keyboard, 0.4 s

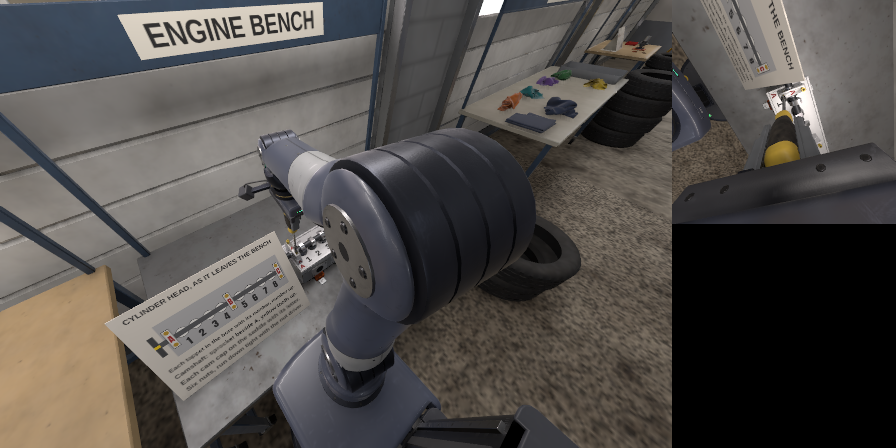R -119 439 407, -8 99 14, -58 -16 80, 29. Base. Head -40 48. Camera 778, 0 74 67, 100 0 0

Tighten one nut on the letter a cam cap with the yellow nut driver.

> a10 r13 s7 x29
